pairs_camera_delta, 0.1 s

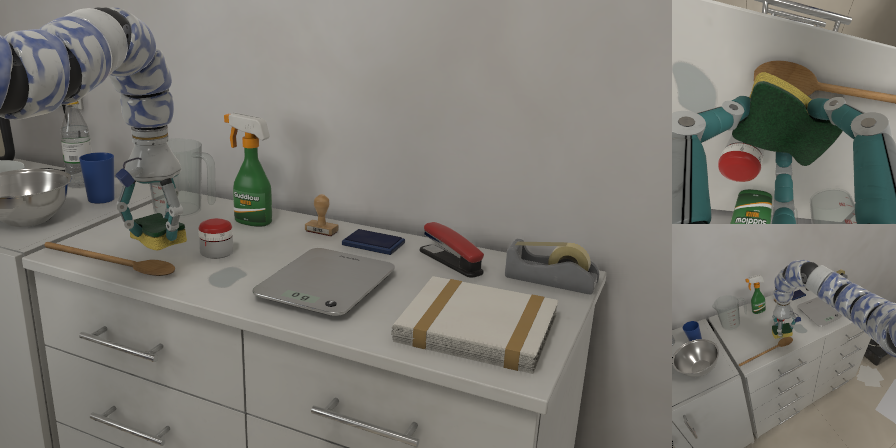R -310 3 1293, 0 93 36, -70 -26 67, 56, tips 0 -40 147, 30 17 148, -30 17 147. Camera 541, 1 -94 -35

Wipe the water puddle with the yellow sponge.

position x=+47 y=+21 z=-51 rotation rx=-0.6 ry=+2.6 rz=+1.6 grip=-15 thumb thumb_x=+0 thumb_y=+4 thumb_z=+0 index index_x=-6 index_y=-3 index_z=-2 middle middle_x=+6 middle_y=-3 middle_z=-2
